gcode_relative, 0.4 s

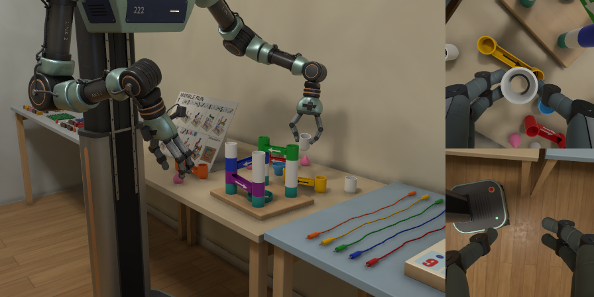R 334 -175 235, 6 35 -94, 99 -12 1, 55, tips 0 -37 146, 12 35 147, -12 36 146. L 344 481 175, -2 -20 -98, -92 -39 9, 32, tips 0 25 145, 12 -24 146, -12 -24 147. Base. Camera 1064 -935 566, -59 77 -26, 79 61 -1

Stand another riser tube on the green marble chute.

T1 G91 G1 X0.0 Y0.0 Z0.0 A0.0 B0.0 C0.0 S56.0
T2 G91 G1 X-27.3 Y-50.0 Z48.6 A-10.2 B-3.3 C-35.2 S17.2
